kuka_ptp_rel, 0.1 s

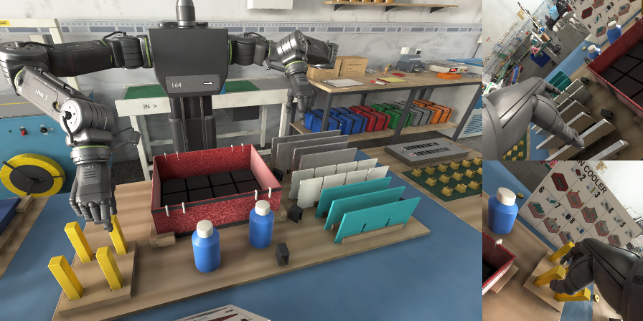R joints 92 47 -104 88 62 -52 55, 634 -236 131, 0 0 -100, 100 0 0, 21, tips 13 16 104, 13 63 105, 5 37 62, -9 34 55, -18 33 50. L joints 74 75 -63 135 63 -81 59, 444 257 230, 0 0 -100, -100 0 0, 61, tips 13 11 103, 13 -89 104, 5 -37 62, -8 -34 56, -18 -33 50. Torso joints 729. Base. Camera 1034 -86 482, -82 25 -52, 28 96 1

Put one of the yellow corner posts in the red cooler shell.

R: GRIP(16.6)
R: SET_thumb({thumb_x -0.2, thumb_y 4.7, thumb_z -0.1})
R: SET_index({index_x 0.1, index_y -5.2, index_z 0.0})
L: GRIP(60.6)
